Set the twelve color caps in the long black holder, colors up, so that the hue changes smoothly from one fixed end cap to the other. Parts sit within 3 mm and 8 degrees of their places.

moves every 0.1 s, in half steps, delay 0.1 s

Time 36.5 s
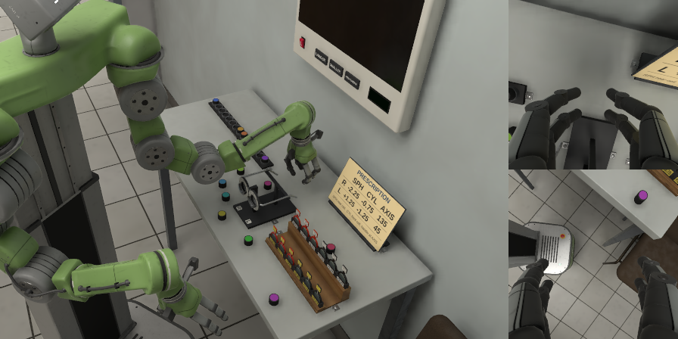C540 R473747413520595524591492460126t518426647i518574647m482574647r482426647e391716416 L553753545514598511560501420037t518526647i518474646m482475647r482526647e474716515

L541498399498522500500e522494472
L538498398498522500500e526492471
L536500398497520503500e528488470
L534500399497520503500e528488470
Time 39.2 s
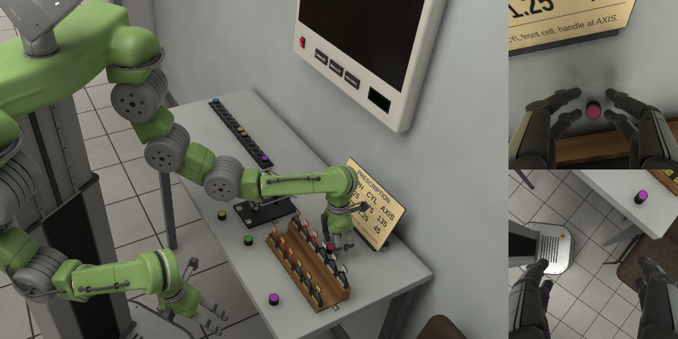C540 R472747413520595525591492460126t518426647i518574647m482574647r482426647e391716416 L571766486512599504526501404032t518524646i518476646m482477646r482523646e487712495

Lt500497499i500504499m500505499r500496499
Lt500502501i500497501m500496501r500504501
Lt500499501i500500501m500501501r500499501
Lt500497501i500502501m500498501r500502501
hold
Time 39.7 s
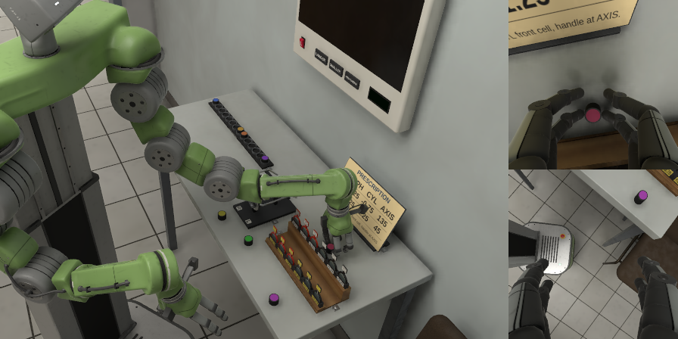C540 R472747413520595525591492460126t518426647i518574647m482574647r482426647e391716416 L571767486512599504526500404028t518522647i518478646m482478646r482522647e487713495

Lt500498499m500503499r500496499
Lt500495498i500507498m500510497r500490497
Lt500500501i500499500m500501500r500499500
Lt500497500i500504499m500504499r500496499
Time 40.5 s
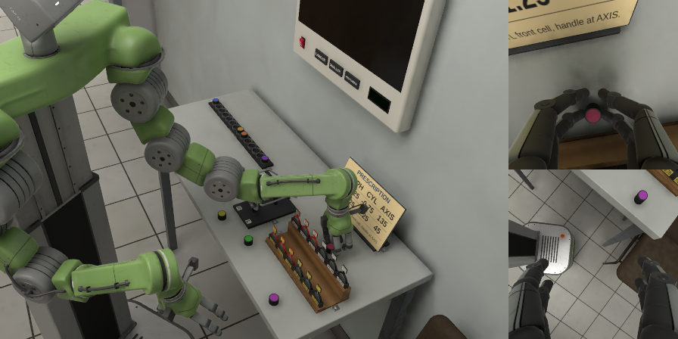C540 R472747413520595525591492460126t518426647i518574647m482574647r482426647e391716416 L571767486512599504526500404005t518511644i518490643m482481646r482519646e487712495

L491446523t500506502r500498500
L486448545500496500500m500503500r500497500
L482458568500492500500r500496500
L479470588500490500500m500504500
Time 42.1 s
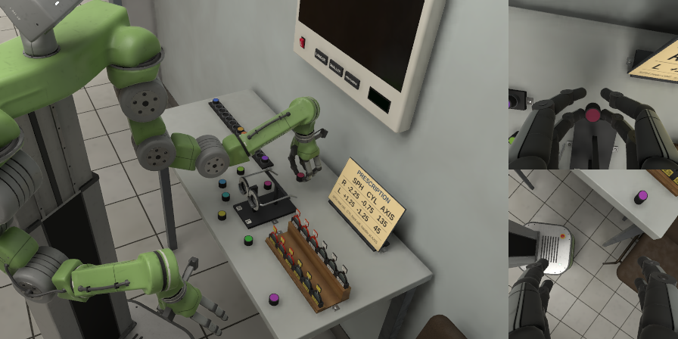C540 R472747413520595525591492460126t518426647i518574647m482574647r482426647e391716416 L550752556511599506558499419020t518518646i518482646m482480647r482519647e476711521

L470494561502492500500m500508497
L474496546500494500500r500492497
L485498524
hold
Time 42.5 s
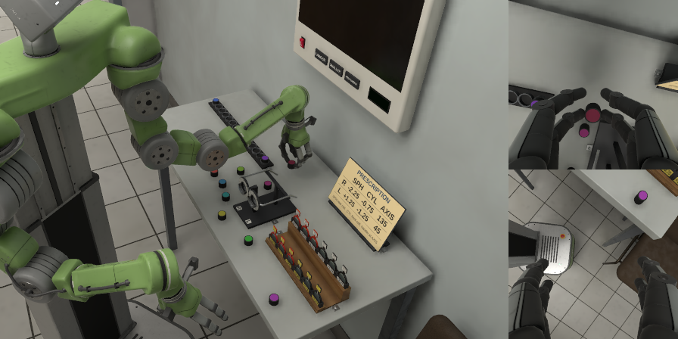C540 R472747413520595525591492460126t518426647i518574647m482574647r482426647e391716416 L544752568510599507563499422020t518518646i518482646m482481647r482519647e475711525

Lm500508497
Lr500491497
Lm500509497
hold
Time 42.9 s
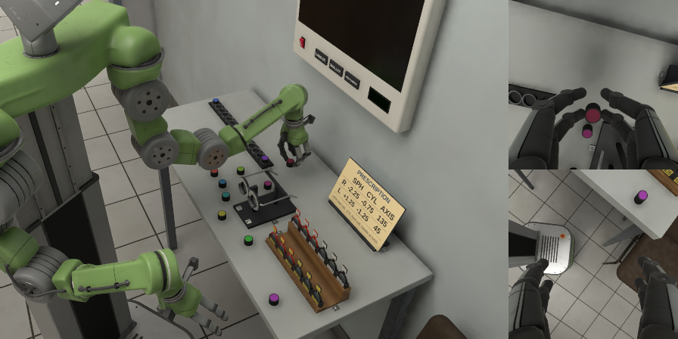C540 R472747413520595525591492460126t518426647i518574647m482574647r482426647e391716416 L544752568509599507563500422020t518518646i518482646m482481646r482519647e475711525

hold
Lr500490497 B498500501
B496500501
Lm500510497 B494499501
B493499502
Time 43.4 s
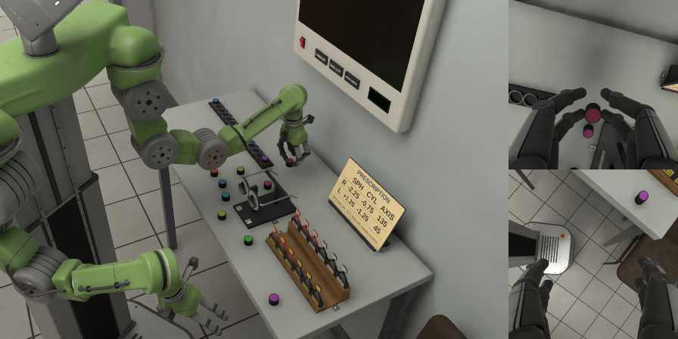C540 R472747413519595525591492460126t518426647i518574647m482574647r482426647e390716417 L543752569509599507563500422020t518518646i518482646m482481646r482519647e473711526

L496496499r500489497 B492500503
B491500503
B490499502
Lm500511497 B490499502
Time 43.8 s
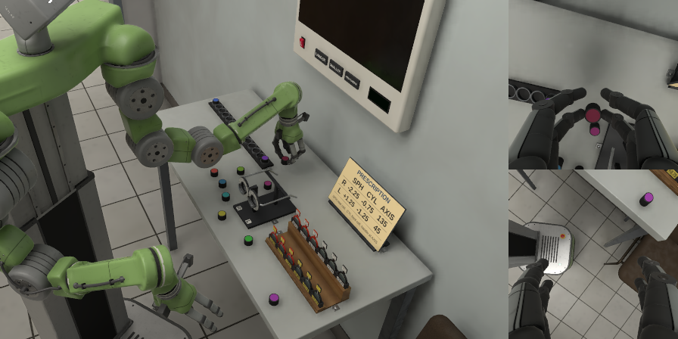C540 R469747416519595525592492461126t518426647i518574647m482574647r482426647e387716419 L539752572509599507564500423020t518518646i518482646m482481646r482519647e469711529

Lr500489497 B490500503
B490500503
Lm500512497 B490499503
B491499503
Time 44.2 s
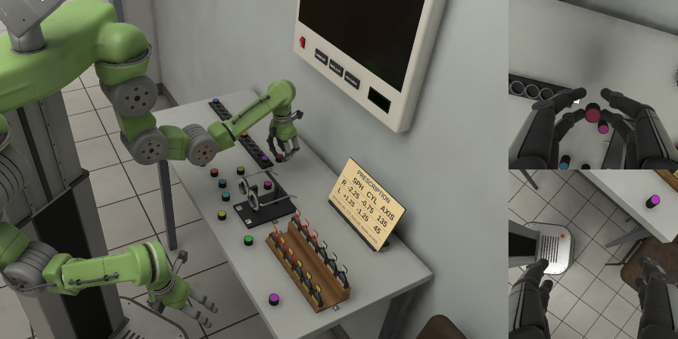C540 R465747418519595525592492462126t518426647i518574647m482574647r482426647e383716421 L534752575509599507564500423020t518518646i518482646m482481647r482519647e465711531

Lr500488496 B492499502
B494500501
B495500501
Lm500512496 B496500502
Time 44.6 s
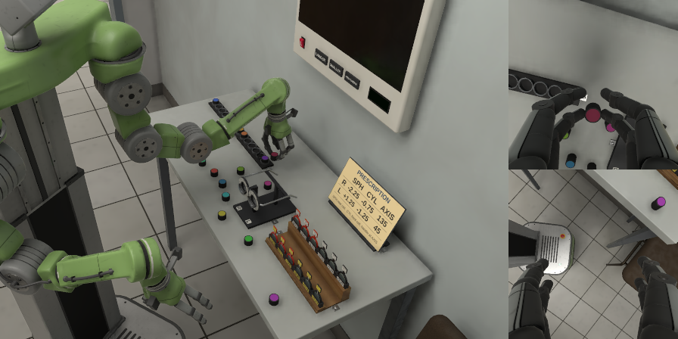C540 R462747420519595525592491462126t518426647i518574647m482574647r482426647e381716422 L530752577509599508565500424020t518518646i518482646m482481647r482519647e462711533

Lr500487496
Lm500513496 B497500501
B488499503
B473498507
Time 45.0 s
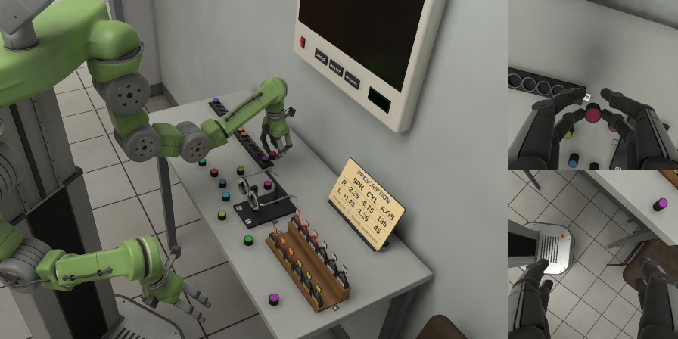C540 R462747421519595525592492463126t518426647i518574647m482574647r482426647e379716423 L529752579509599508565500424020t518518646i518482646m482481647r482519647e459711534

Lr500487495 B459497511
Lm500513495 B449496514
Lr500486495 B446496515
B452497514
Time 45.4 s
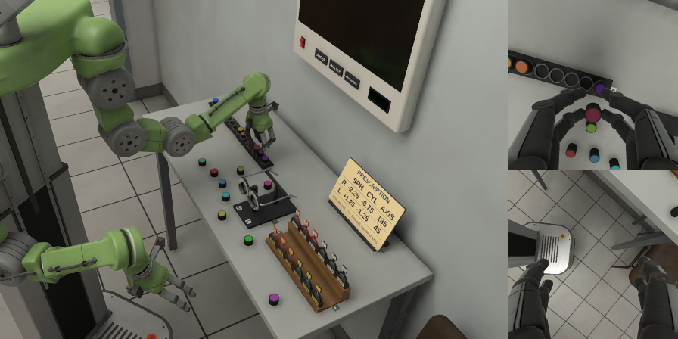C540 R446747432518595526594491466126t518426647i518574647m482574647r482426647e362716432 L508752592509599508568500427020t518518646i518482646m482481647r482519647e438711546

Lm500514495 B463497511
B478498506
Lr500486495
hold
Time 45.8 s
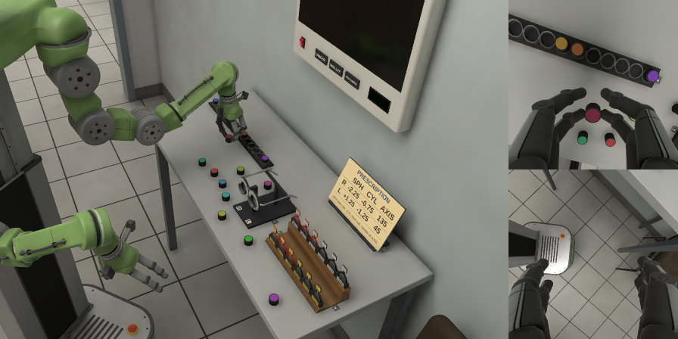C540 R433746440518595526594491468126t518426647i518574647m482574647r482426647e354716436 L490751601509599508570499428020t518518646i518482646m482481647r482519647e427711552

hold
hold
Lm500514494
Lm500515494
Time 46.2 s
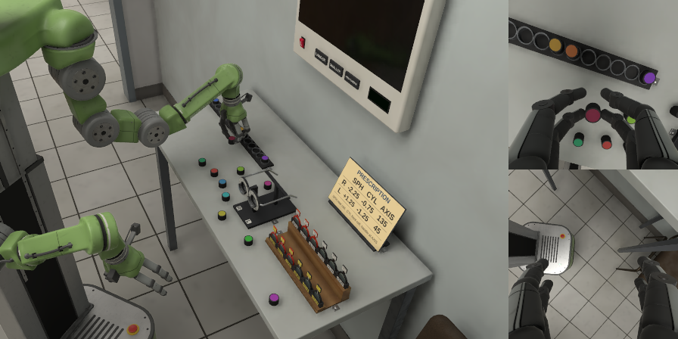C540 R436747439517595526595492468126t518426647i518574647m482574647r482426647e354716435 L493752600508599508570500428020t518518646i518482646m482481647r482519647e427711551

Lr500485494
hold
hold
hold
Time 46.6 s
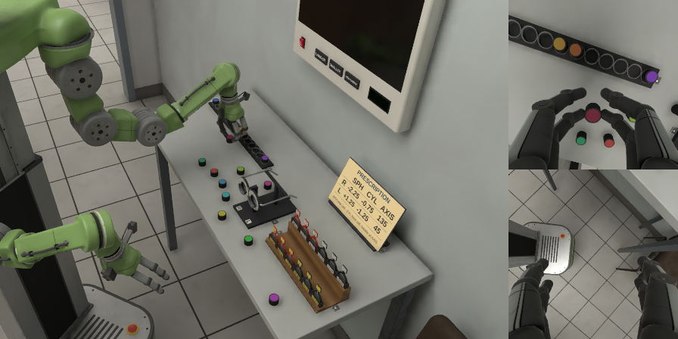C540 R435747439517595526594491468126t518426647i518574647m482574647r482426647e354716435 L492752601509599508570500428020t518518646i518482646m482481647r482519647e427711551

hold
hold
hold
Lm500515494r500484494
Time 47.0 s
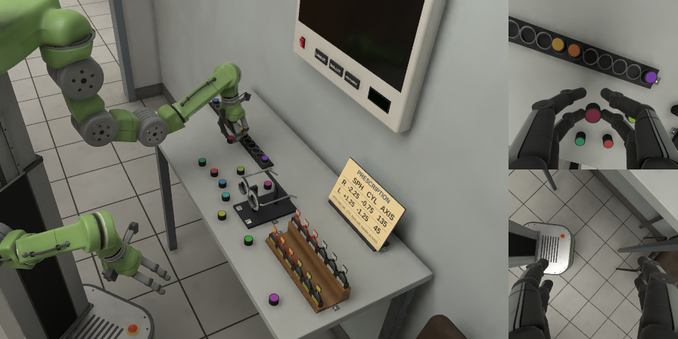C540 R435747439517595526594492468126t518426647i518574647m482574647r482426647e354716435 L492752601509599508570500428020t518518646i518482646m482481647r482519647e427711551

hold
L512500507500498500500m500516494
L541502523500494500500
L565506535500490500500
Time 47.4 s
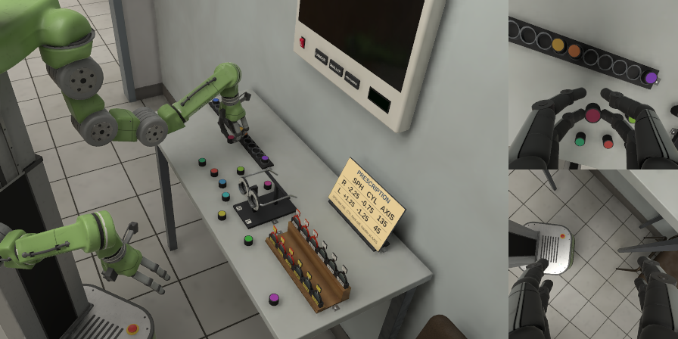C540 R435747439517595526594492468126t518426647i518574647m482574647r482426647e354716435 L495752602509599508571500429020t518518646i518482646m482481646r482519647e431709554

L574512541502484500500
L567518537502484500500
L544526526501488498500
L522530515
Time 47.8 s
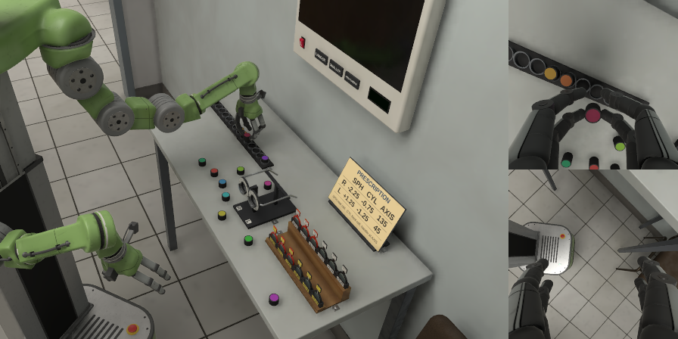C540 R435747439517595526594492468126t518426647i518574647m482574647r482426647e354716435 L510756610507599509578500437020t518518646i518482646m482481646r482519647e443700561

L507526504501498498500r500483494
L500518500m500517494
hold
hold
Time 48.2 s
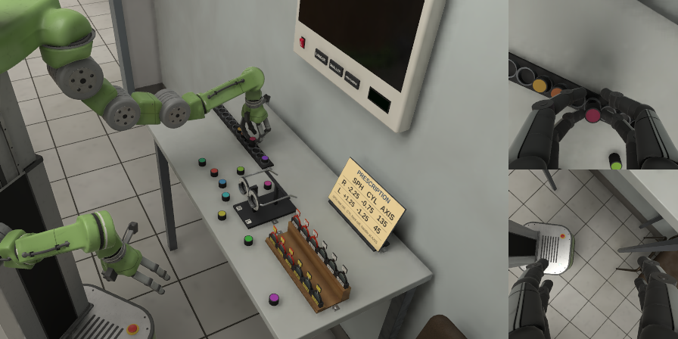C540 R435747439517595526594491468126t518426647i518574647m482574647r482426647e354716435 L512761612507599509579500438020t518518646i518482646m482481646r482519647e444701562

hold
hold
L498504499
L498508499t500502500i500498501m500516495r500484494
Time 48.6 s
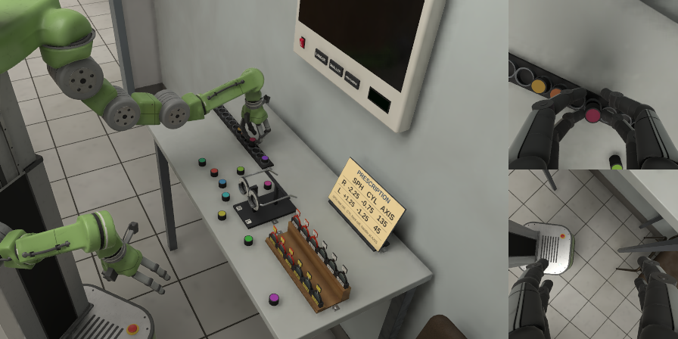C540 R435747439517595526594492468126t518426647i518574647m482574647r482426647e354716435 L512762612507599509579500438020t518518646i518482646m482481646r482519647e444701561

L498512499m500515495r500485494
L498512499t500503500i500497500m500514495r500486494
L498510499t500507500i500493500m500508496r500492495
L498504500m500507495r500494495
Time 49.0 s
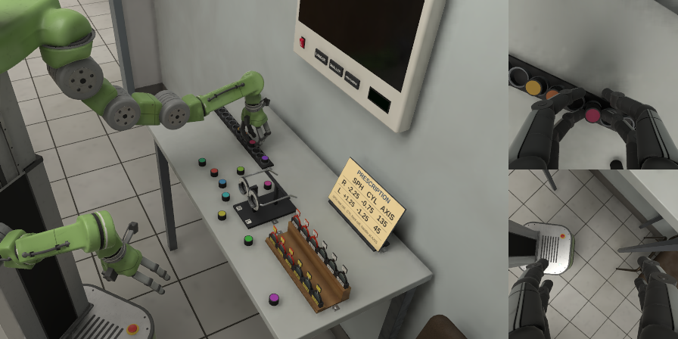C540 R435747439517595526594492468126t518426647i518574647m482574647r482426647e354716435 L512765612507599509579500438027t518521647i518479647m482481647r482519646e444702561

L498500499m500506496r500495496
Lm500505497r500496497
L498498499m500503498r500497499
Lm500502499r500498500
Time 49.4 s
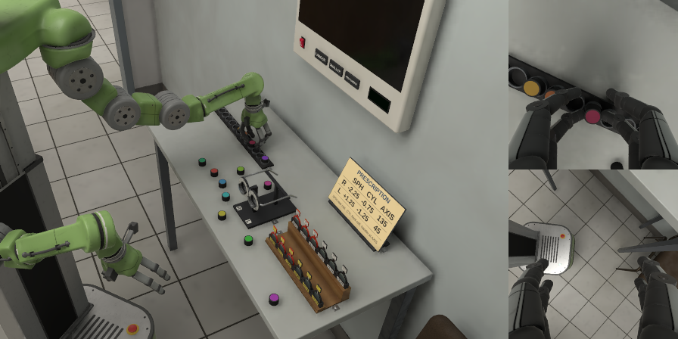C540 R435747439517595526594492468126t518426647i518574647m482574647r482426647e354716435 L512765612507599509579500438036t518526646i518474647m482480645r482520644e444702561

Lm500501499r500499500
Lm500501500r500500501
L498496499m500499501r500501501
L498476500m500498501r500502501
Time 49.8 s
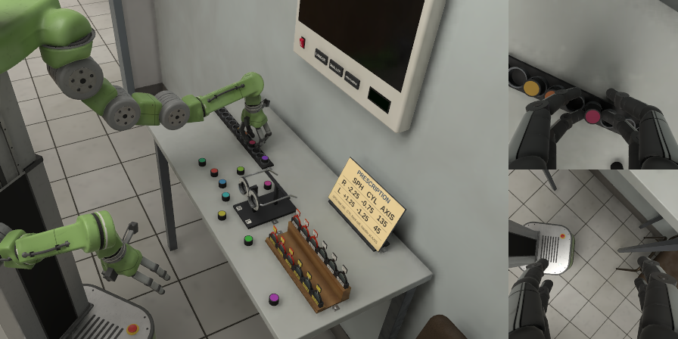C540 R435747439517595526594492468126t518426647i518574647m482574647r482426647e354716435 L512765611507599509579500438036t518526646i518474647m482479645r482521645e444702561

L497454497m500498501r500503501
L492444475503504497500m500496501r500504501
L484444446505508497500r500504501
L478448421509514494500m500497501
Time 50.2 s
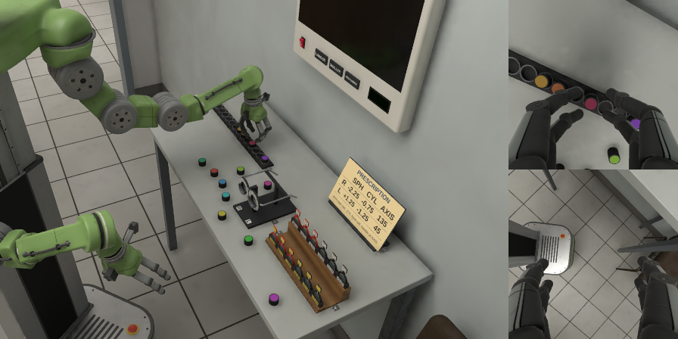C540 R435747439517595526594492468126t518426647i518574647m482574647r482426647e354716435 L511755606510599512577500436036t518526646i518474647m482476646r482524646e440703557

L477450407510516491500e451542438
L475454399510518491500e451540438
L474456397510520489500m500499500e450534440
L472460398510520489500
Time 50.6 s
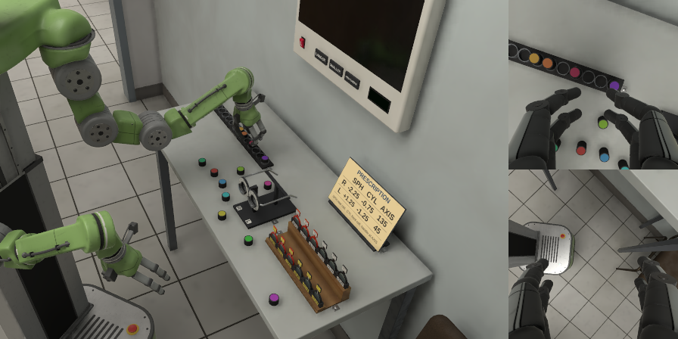C540 R435747439517595526594492468126t518426647i518574647m482574647r482426647e354716435 L506744585520596518568500426036t518526646i518474647m482475646r482525646e429712543

L472460398508518490500
L472460396508518490500
L472460396507520488500
L472460396507520488500
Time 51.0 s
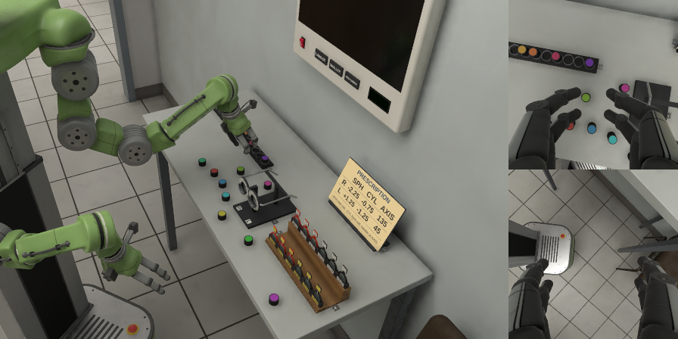C540 R435747439517595526594492468126t518426647i518574647m482574647r482426647e354716435 L501735563531592521556500417036t518526646i518474647m482474646r482525646e416716532

L474462395507518488500e453510469
Re502500500 L473474393505518488500e456516472
L473488393505518488500
L471508394505516488500
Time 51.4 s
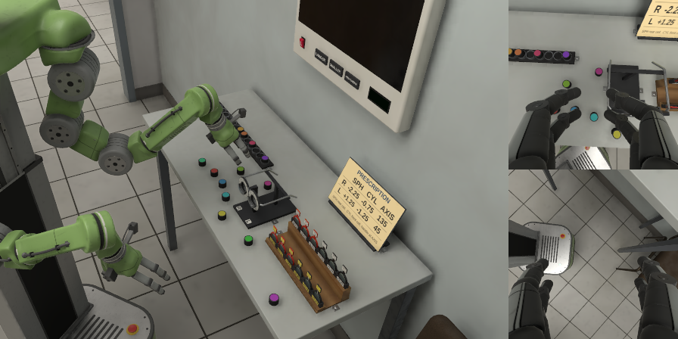C540 R435747439517595526594492468126t518426647i518574647m482574647r482426647e354716435 L496729540543588522545500411036t518526646i518474647m482474646r482525646e406719526

L466530399505514488500
L461552411505510486500
L460568430504508484500
L471582458506508484500
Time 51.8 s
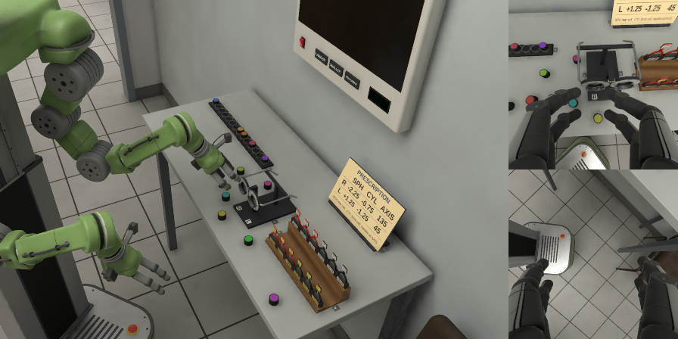C540 R435747439517595526594492468126t518426647i518574647m482574647r482426647e354716435 L488740521553582522538500407036t518526646i518474647m482474646r482525646e390724526

L485588481504506484500
L495580497503504489500
L500560502502504493500
L500534502501502496500
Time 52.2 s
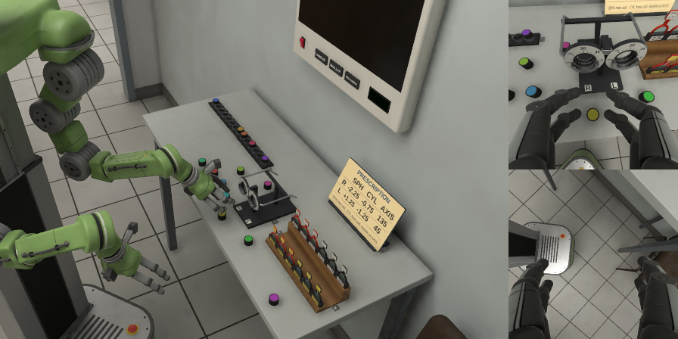C540 R435747439517595526594491468126t518426647i518574647m482574647r482426647e354716435 L487756518561576523535501406036t518526646i518474647m482474646r482525646e379727530

L498512500
hold
hold
L498518500
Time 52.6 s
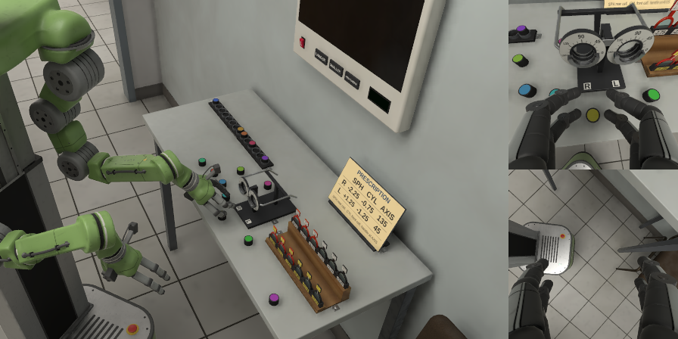C540 R435747439517595526594491468126t518426647i518574647m482574647r482426647e354716435 L487758518562575523534500406036t518526646i518474647m482474646r482525646e378727531

L498536500t500497500i500502500m500502500r500498500
L500536500i500505498m500504499r500496499
L500524500t500494498i500510497m500509498r500491498
L498510500t500499500i500502500m500501500r500499500
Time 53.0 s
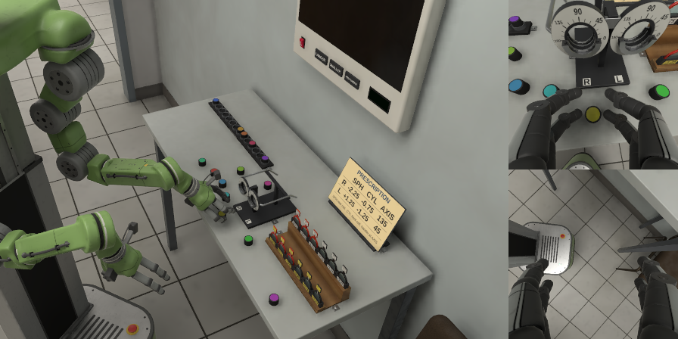C540 R435747439517595526594492468126t518426647i518574647m482574647r482426647e354716435 L487765518562575523534500406029t518523646i518478645m482477646r482522646e377728531

Li500498501m500499501
Lt500502501r500504501
Lt500496501i500503501r500502501
hold
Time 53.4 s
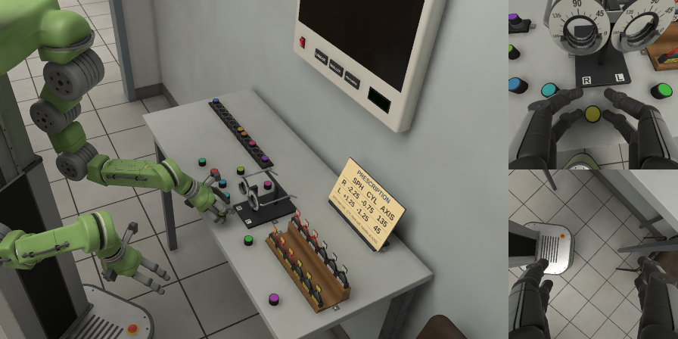C540 R435747439517595526594491468126t518426647i518574647m482574647r482426647e354716435 L487765518562575523534500406029t518522647i518478646m482477647r482523646e377728531

hold
Lt500497499i500505499m500508499r500493499
Lt500499500i500501500m500502500r500498500
Li500501500
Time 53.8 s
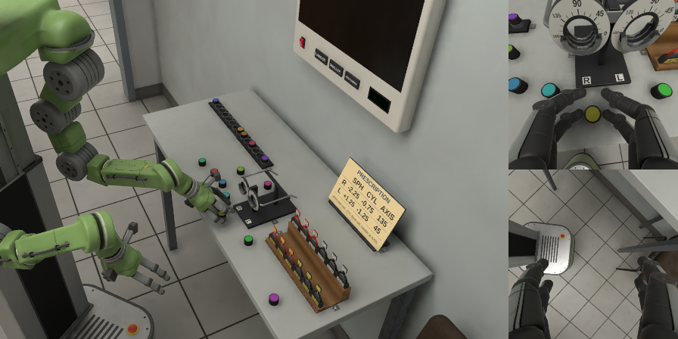C540 R435747439517595526594492468126t518426647i518574647m482574647r482426647e354716435 L487765518562575523534500406019t518518646i518483646m482480646r482521646e377728531

L498486500i500499500m500502500r500497500
L498464500m500503500
L497444505497498505500
L492430510493496514500r500497500
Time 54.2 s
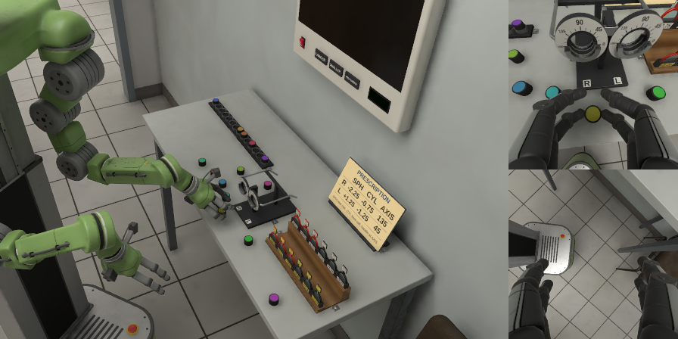C540 R435747439517595526594492468126t518426647i518574647m482574647r482426647e354716435 L487758519560576522535500406020t518518647i518482646m482480647r482520647e378727530

L491420521491494523500m500503500
L490410535490494527500m500504499r500496499
L497414554492494525500r500496499e569476479
L510426572494494518500e575480485
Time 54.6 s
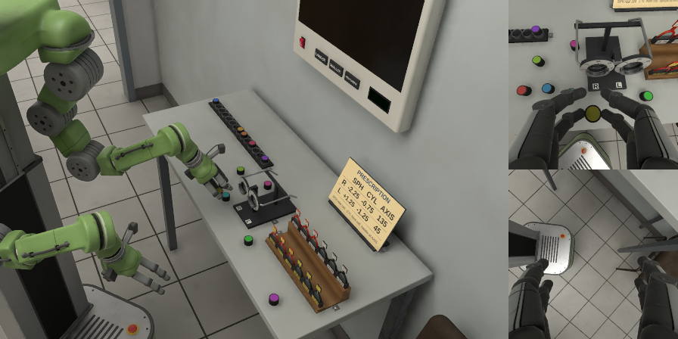C540 R435747439517595526594492468126t518426647i518574647m482574647r482426647e354716435 L485741526546587519539500408020t518518647i518482646m482480647r482520647e390723526

L518446586495490512500m500504499r500495499e567480496
L519470598498484507500m500505499
L516492603500478502500
L512508604503472497500r500495498
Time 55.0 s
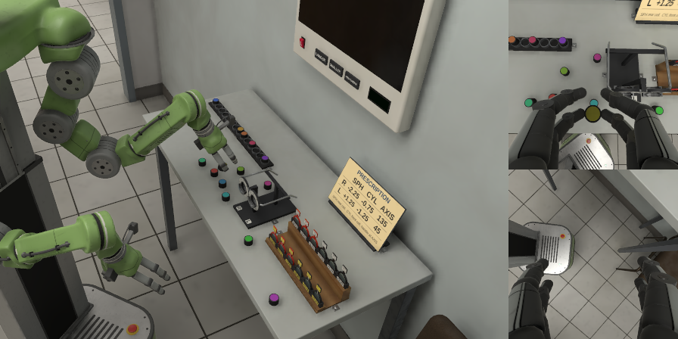C540 R435747439517595526594492468126t518426647i518574647m482574647r482426647e353715436 L489733547538590521549500413020t518518647i518482646m482480647r482520647e401720527

L509518603505470495500m500506498r500494498
L509522603506470492500
L507522601508470492500
L507522601508470492500m500507498r500494498
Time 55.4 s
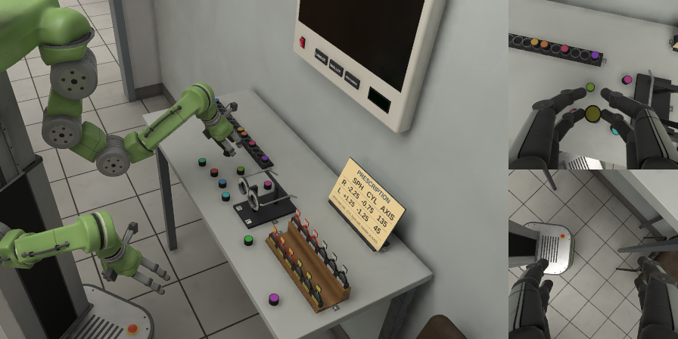C540 R435747439517595526594491468126t518426647i518574647m482574647r482426647e353715436 L491738570536588532567500425020t518518647i518482646m482480647r482519647e405722530

L507522603509470494500r500493498
L506522604509472494500e524510523
L506522604509472494500e525508525
Re502500500 L504520604509472494500m500508497e528506528
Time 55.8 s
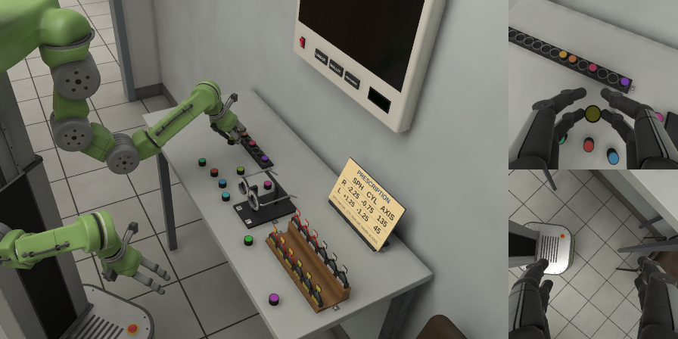C540 R435747439517595526594491468126t518426647i518574647m482574647r482426647e354716435 L493743593531585543581500441020t518518647i518482646m482480647r482519647e411723535

L503518602509470494500
L503520602509470496500r500492497
L503520602511470495500m500508497
L503520602511472495500
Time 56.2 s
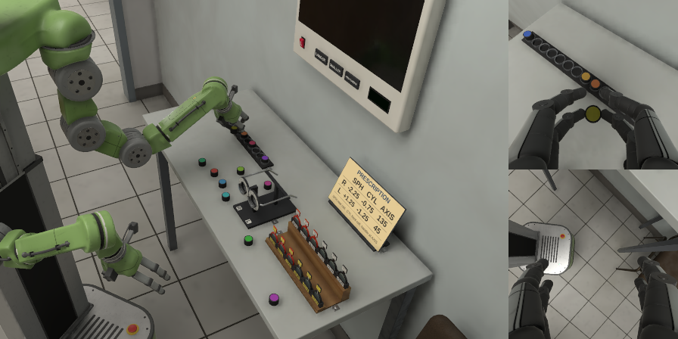C540 R435747439517595526594491468126t518426647i518574647m482574647r482426647e354716435 L494748616523581554592500461020t518518647i518482646m482481647r482519647e418722542

L502522598511472495500m500509497
L502526590512474497500r500491497
L502528574510478498500
L503530551508484498500
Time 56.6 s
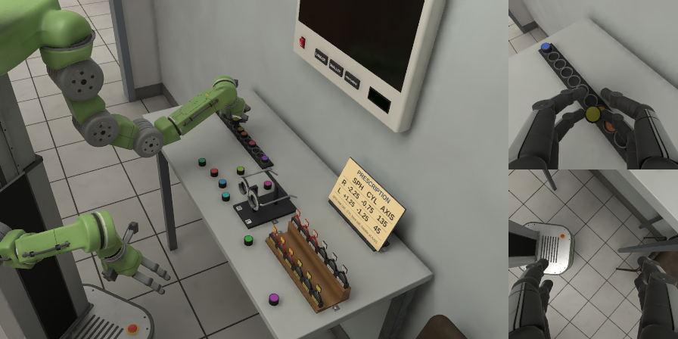C540 R435747439517595526594491468126t518426647i518574647m482574647r482426647e354716435 L494753636513577562598500479020t518518647i518482646m482481647r482519647e425719551

L501530529506492499500
L501526510m500510497r500490497
L500518500
hold
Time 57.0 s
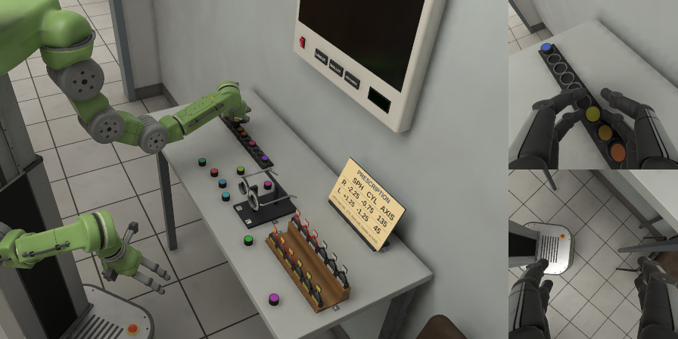C540 R435747439517595526594492468126t518426647i518574647m482574647r482426647e354716436 L494759640511576564598501483020t518518647i518482646m482481647r482519647e427719553

hold
hold
L498504499m500511497r500489497
L498512499t500502499i500498500m500509497r500491497
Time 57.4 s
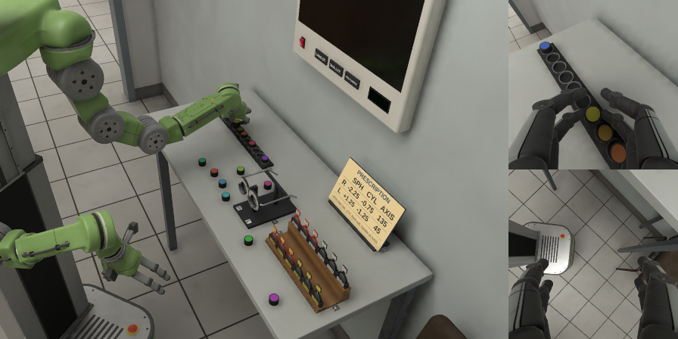C540 R435747439517595526594492468126t518426647i518574647m482574647r482426647e354716435 L494760640511576564598501482020t518518647i518482646m482481647r482519647e427719552

L498514499
L498512499t500502499i500497500m500508497r500492497
L498510499t500507500i500493500m500502498r500498498
L498510499m500501498r500500498
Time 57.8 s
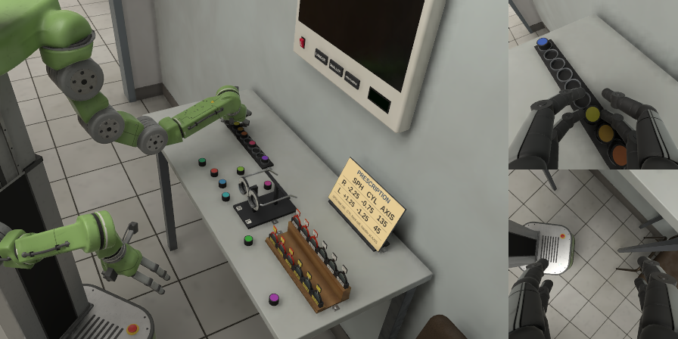C540 R435747439517595526594492468126t518426647i518574647m482574647r482426647e354716435 L494763640511576564598500482026t518521646i518479646m482480646r482519646e426719552

Lm500500498r500501498
Lm500499499r500502499
Lm500498500r500502500
Lm500497500r500503501
